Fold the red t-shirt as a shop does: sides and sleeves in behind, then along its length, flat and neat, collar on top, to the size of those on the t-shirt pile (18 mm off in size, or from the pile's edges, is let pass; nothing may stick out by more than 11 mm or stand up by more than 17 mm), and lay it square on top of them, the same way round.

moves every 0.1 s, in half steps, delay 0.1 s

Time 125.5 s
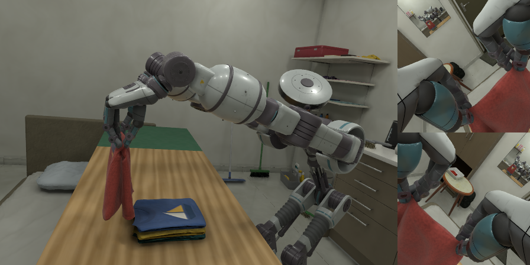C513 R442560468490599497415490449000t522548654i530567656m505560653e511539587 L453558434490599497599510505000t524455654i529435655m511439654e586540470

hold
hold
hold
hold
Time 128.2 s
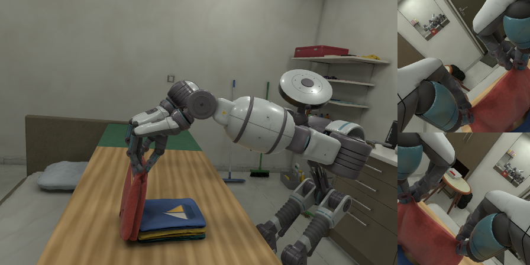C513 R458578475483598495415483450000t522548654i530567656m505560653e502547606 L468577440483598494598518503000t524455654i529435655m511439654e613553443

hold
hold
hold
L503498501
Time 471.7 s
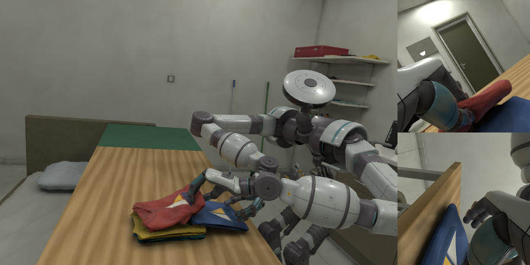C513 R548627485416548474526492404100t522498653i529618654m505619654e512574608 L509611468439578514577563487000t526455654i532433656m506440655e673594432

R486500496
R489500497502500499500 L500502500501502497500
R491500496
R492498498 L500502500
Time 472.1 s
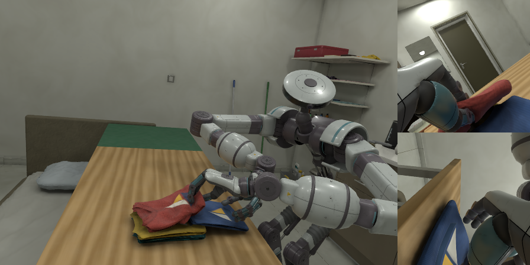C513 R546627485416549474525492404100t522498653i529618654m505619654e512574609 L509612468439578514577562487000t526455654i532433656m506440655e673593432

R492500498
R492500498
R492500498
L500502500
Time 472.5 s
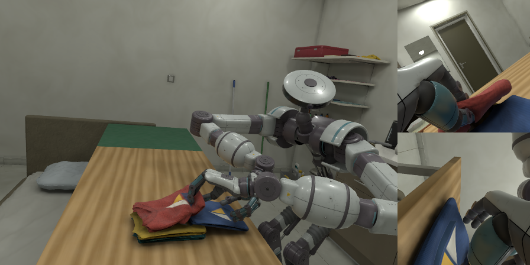C513 R544627484416549474525492404100t522498653i529618654m505619654e511574610 L509612468440578514577562487000t526455654i532433656m506440655e673593432

hold
hold
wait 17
R514500504498500501500e502496492
R527502508499500503500
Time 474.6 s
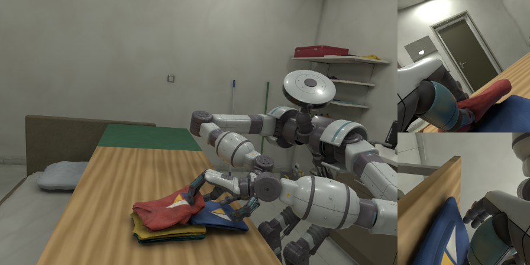C513 R544627484416549474525492404100t522498653i529618654m505619654e511574610 L509612468440578514577562487000t526455654i532433656m506440655e673593432

R535504510
R535506510499500503500
R533506509498500504500
R533506509498500505500e506506478
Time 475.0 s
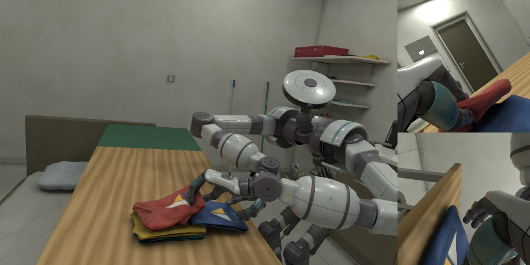C513 R551628486416547473526492404100t522498653i529618654m505619654e512575607 L509612468440578514577562487000t526455654i532433656m506440655e673593432

R533508509e506502478
R533508509500500504500
R533512509498500505500
R534518511498500505500
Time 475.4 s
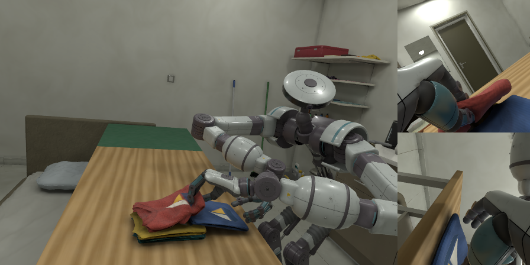C513 R557629488414544473526492404100t522498653i529618654m505619654e514577603 L509612468440578514577562487000t526455654i532433656m506440655e673593432

R532522507498500505500
R526524506e509514476
R516522505
R508520502
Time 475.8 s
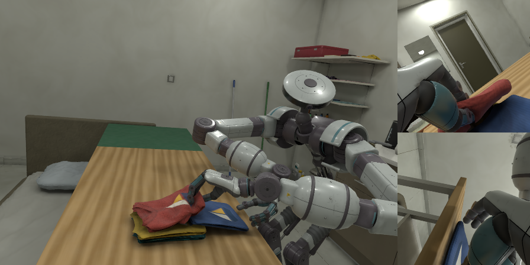C513 R563633490413541472527492404100t522498653i529618654m505619654e516581598 L509612468440578514577562487000t526455654i532433656m506440655e673593432

R503518501
R503514501
R500510500
R495506498
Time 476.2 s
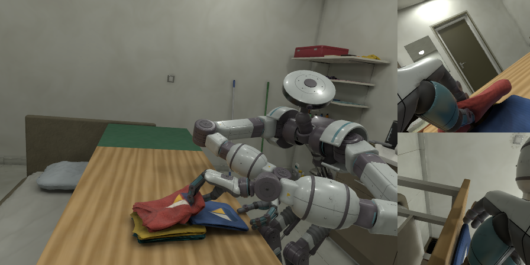C513 R564637490413541473526492404100t522498653i529618654m505619654e516583597 L509612468440578514577562487000t526455654i532433656m506440655e673593431

R490504499
R489502497
R491500496
R489498497
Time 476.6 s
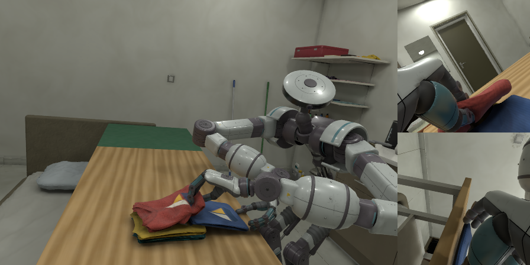C513 R562638489413541473526492404100t521498653i529618654m505619654e516584598 L509612468440578514577562487000t526455654i532433656m506440655e673593431

R489500497
R487500498e497490506
R488500495
R486500496
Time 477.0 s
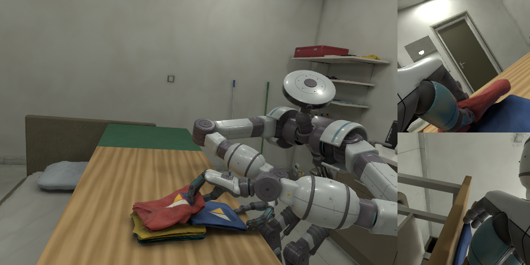C513 R560637489413541473526492404101t521497653i529618654m505619654e515583599 L509612468440578514577562487000t526455654i532433656m506440655e673593431

R486502496
R486502496t500501501
R486500496i501500500
R489500497
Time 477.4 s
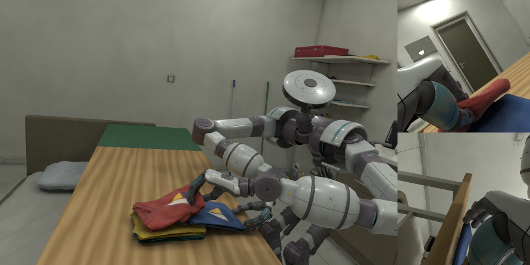C513 R558637488413541473526492404101t521497653i529618654m505619654e515582600 L509612468440578514577562487000t526455654i532433656m506440655e673593432

R489500497t501502500
R488502495i500501500
R486502496
R488500495
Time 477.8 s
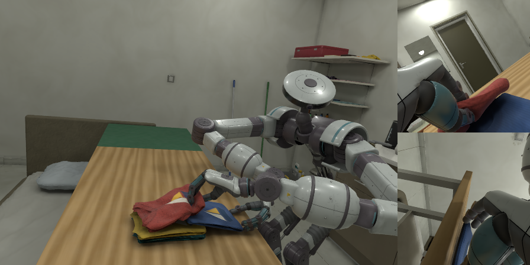C513 R555637487413541473526492404100t521498653i530619654m505619654e514582602 L509612468439578514577562487000t526455654i532433656m506440655e673593432

R489500497
R489498497i500499501
R489496497e498488504
R489494497i500499500
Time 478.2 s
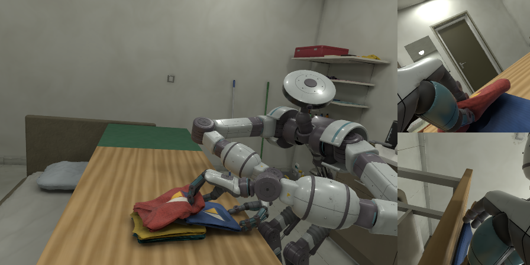C513 R554637487413541473526492404100t522498653i530619655m505619654e514582603 L509612468440578514577562487000t526455654i532433656m506440655e673593432

R489494497
R492494498t499500500
R495496498i499499500
R497498499
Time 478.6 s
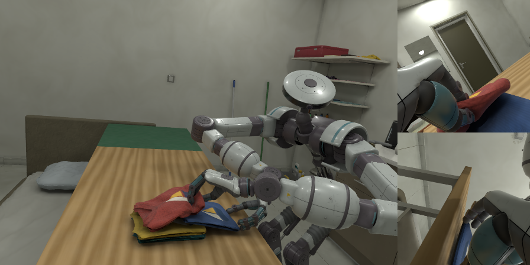C513 R552636486413541473526492404100t522498653i530618655m505619654e514580603 L509612468439578514577562487000t526455654i532433656m506440655e673593431

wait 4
Ri500499500
hold
hold
Rt499500499
hold
Rt499500500
Ri501500500
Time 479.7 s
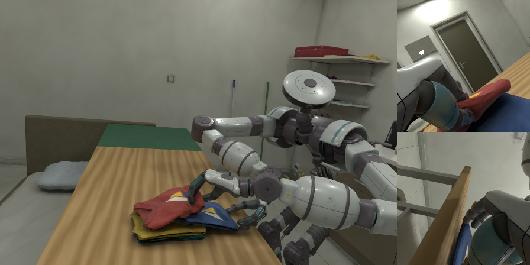C513 R552636486413541472526492404099t521498653i529618654m505619654e514580604 L509612468440578514577562487000t526455654i532433656m506440655e673593432

hold
hold
Rt500499500
hold
Ri499500500
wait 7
Rt500501500
Ri500501500
hold
hold
hold
Ri500499500
hold
hold
Rt501499500
hold
hold
hold
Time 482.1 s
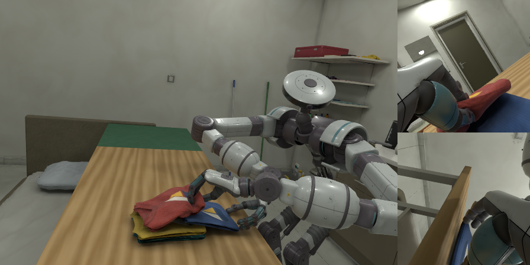C513 R552636486413541473526492404100t522497653i530618654m505619654e514580604 L509612468440578514577562487000t526455654i532433656m506440655e673593431

Rt499500500
hold
hold
hold
Ri501500500
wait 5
Ri499500501
hold
hold
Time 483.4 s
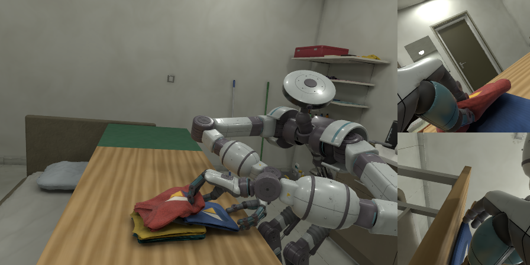C513 R552636486413541473526492404101t521497653i530618655m505619654e514580604 L509612468440578514577562487000t526455654i532433656m506440655e673593431

hold
hold
Ri500500499
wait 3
Ri500499500
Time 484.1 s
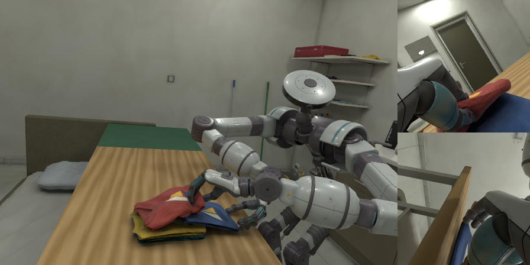C513 R552636486413541473526492404100t521498653i530618654m505619654e514580604 L509612468440578514577562487000t526455654i532433656m506440655e673593431

hold
hold
hold
hold
hold
Rt500501500
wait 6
Ri500500501
hold
hold
hold
hold
Ri500500499
hold
hold
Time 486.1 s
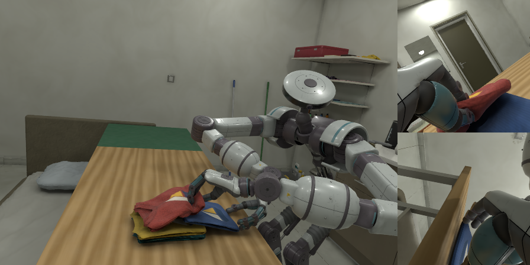C513 R552636486413541473526492404100t521498653i530618655m505619654e514580604 L509612468440578514577562487000t526455654i532433656m506440655e673593431

R497498499 L501500502501500497500
R495496498
R492494498
R492494498t500499500
